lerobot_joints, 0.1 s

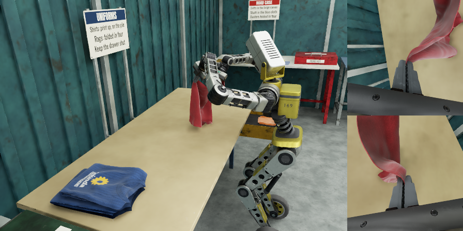R joints 125 54 -104 117 106 -54 -25, 447 -103 1076, 41 51 -76, 91 -13 40, 2. L joints 112 46 -73 105 94 -80 -55, 483 115 1171, 56 -37 -74, -66 35 -67, 2. Torso joints 346. Base. Camera -108 1711 1620, 40 -84 -37, -91 -41 -5
{"right_j1.pos": 124.9, "right_j2.pos": 54.1, "right_j3.pos": -103.9, "right_j4.pos": 117.1, "right_j5.pos": 106.3, "right_j6.pos": -54.0, "right_j7.pos": -25.3, "right_grip.pos": 2, "left_j1.pos": 112.5, "left_j2.pos": 45.5, "left_j3.pos": -73.3, "left_j4.pos": 104.5, "left_j5.pos": 93.7, "left_j6.pos": -80.0, "left_j7.pos": -55.3, "left_grip.pos": 2, "t1.pos": 346.2, "forward.pos": 0.0, "left.pos": 0.0, "turn_left.pos": 0.0}

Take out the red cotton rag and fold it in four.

{"right_j1.pos": 128.3, "right_j2.pos": 52.5, "right_j3.pos": -103.5, "right_j4.pos": 114.9, "right_j5.pos": 104.4, "right_j6.pos": -59.9, "right_j7.pos": -26.5, "right_grip.pos": 0, "left_j1.pos": 111.6, "left_j2.pos": 46.6, "left_j3.pos": -72.8, "left_j4.pos": 104.2, "left_j5.pos": 94.7, "left_j6.pos": -79.5, "left_j7.pos": -50.8, "left_grip.pos": 3, "t1.pos": 346.2, "forward.pos": 0.1, "left.pos": 0.0, "turn_left.pos": 0.0}
